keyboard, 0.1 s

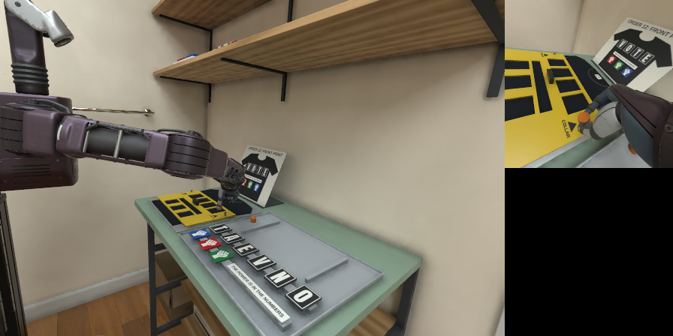R -100 325 836, -34 94 9, 22 -1 98, 7, tips 12 26 104, 14 53 105, 5 38 53, -8 35 47, -19 35 43. Camera 1186, 1 21 98, 100 -6 0

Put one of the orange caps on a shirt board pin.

> d4 w2 i1 e1 j4 x7
